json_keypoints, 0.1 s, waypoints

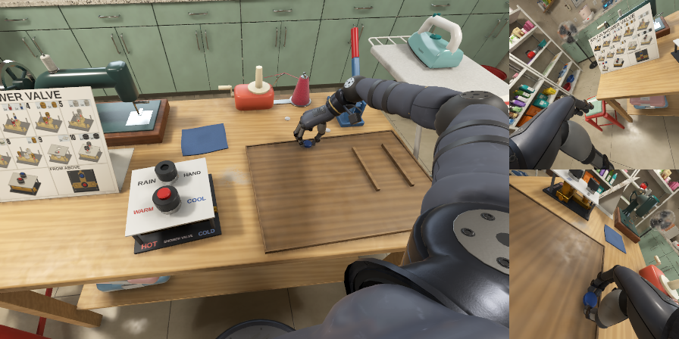R 537 -496 28, 0 0 -100, 54 84 0, 22, tips 15 28 124, 24 66 125, 7 66 125, -10 40 61, -21 39 56. L 291 466 314, 0 0 -100, -98 -18 0, 96, tips 15 12 123, 21 -106 124, 4 -106 125, -13 -107 122, -28 -104 102. Base. Head -30 50. Camera 117 -39 589, 56 -32 -77, -50 -87 0
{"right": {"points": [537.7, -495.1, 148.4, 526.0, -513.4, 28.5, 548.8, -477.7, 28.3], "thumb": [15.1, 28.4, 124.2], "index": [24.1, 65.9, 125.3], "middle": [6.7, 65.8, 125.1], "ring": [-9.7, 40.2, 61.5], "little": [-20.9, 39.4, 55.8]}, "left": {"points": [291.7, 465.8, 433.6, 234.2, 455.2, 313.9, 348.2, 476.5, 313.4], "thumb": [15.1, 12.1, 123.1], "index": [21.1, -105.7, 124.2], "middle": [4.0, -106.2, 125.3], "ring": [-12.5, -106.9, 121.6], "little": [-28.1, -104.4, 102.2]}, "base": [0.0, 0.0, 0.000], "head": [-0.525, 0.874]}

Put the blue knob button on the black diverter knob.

{"right": {"points": [536.9, -496.5, 158.4, 529.9, -507.1, 38.3, 544.8, -484.0, 38.6], "thumb": [16.2, 46.1, 118.5], "index": [22.6, 56.5, 122.6], "middle": [6.3, 57.2, 121.5], "ring": [-9.7, 40.2, 58.5], "little": [-20.8, 39.4, 54.4]}, "left": {"points": [290.7, 466.4, 433.3, 233.9, 456.2, 313.2, 348.1, 476.5, 313.4], "thumb": [15.0, 12.0, 123.1]}, "base": [0.1, 0.0, 0.000], "head": [-0.518, 0.874]}
